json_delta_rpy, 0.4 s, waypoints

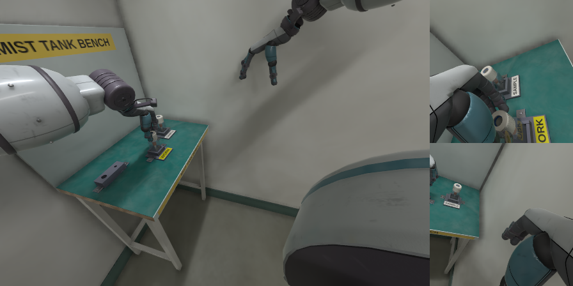R 517 -658 1105, 0 0 -100, 100 0 0, 119, tips 21 -14 152, 30 130 154, 6 130 155. L 773 -270 907, 1 1 -100, -75 67 0, 30, tips 22 -33 153, 34 -83 154, 9 -84 154. Base. Camera 232 -65 1252, 52 -60 -61, -75 -66 0

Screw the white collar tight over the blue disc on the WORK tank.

{"right": {"position": {"x": 0.2, "y": -0.3, "z": -0.5}, "rotation": {"roll": 0.0, "pitch": 0.1, "yaw": 0.0}}, "left": {"position": {"x": 0.5, "y": 1.4, "z": -0.6}, "rotation": {"roll": -0.4, "pitch": 0.4, "yaw": -31.1}, "grip": 0.13, "thumb": {"thumb_x": 1.0, "thumb_y": -16.0, "thumb_z": -4.0}, "index": {"index_x": -1.1, "index_y": 7.9, "index_z": -2.0}, "middle": {"middle_x": -1.0, "middle_y": 9.0, "middle_z": -3.0}}}
